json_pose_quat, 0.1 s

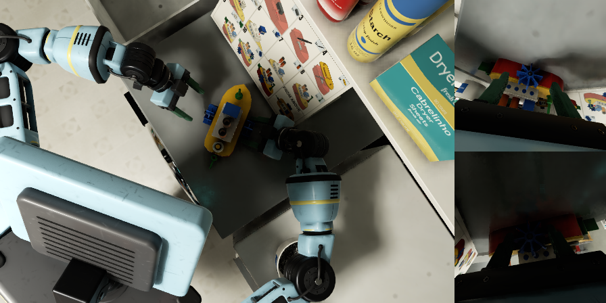R 550 27 37, -29 64 -71, -91 -41 0, 59. L 481 186 79, 19 -59 -78, 91 41 -10, 74. Base. Camera 405 -33 1069, 5 6 -100, 73 -69 0
{"right": {"position": [0.550, 0.027, 0.037], "rotation": [0.207, -0.777, 0.500, 0.323], "gripper": 0.059}, "left": {"position": [0.481, 0.186, 0.079], "rotation": [0.249, 0.498, 0.803, -0.214], "gripper": 0.074}, "base": [0.000, 0.000, 0.000]}

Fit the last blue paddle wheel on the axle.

{"right": {"position": [0.547, 0.031, 0.037], "rotation": [0.208, -0.776, 0.500, 0.323], "gripper": 0.048}, "left": {"rotation": [0.250, 0.498, 0.803, -0.213]}}
